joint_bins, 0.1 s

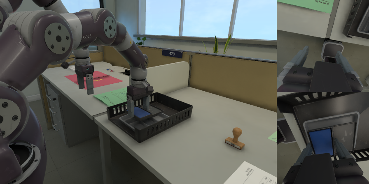R joints -23 51 21 54 1 53 -68, 546 26 825, 1 2 -100, 100 0 1, 75. L joints 12 16 19 108 0 36 -12, 407 263 896, 0 0 -100, 0 -100 0, 94. Torso joints 636. Camera 101 -525 1178, 59 73 -35, 78 -63 0

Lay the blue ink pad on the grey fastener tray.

128 133 127 125 128 127 128 177 128 128 128 128 128 128 128 255 128
